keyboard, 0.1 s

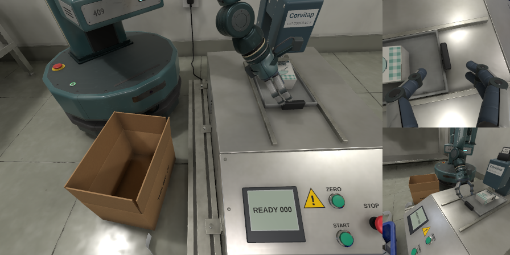R 227 330 421, 64 76 -9, -14 0 -99, 60, tips 0 -38 122, 10 36 123, -10 36 123. Camera 614, -4 74 67, 100 5 0

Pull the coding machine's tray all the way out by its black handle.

> d6 f9 s1 x9 thumb 0 6 0 index 0 -6 0 middle 0 -6 0
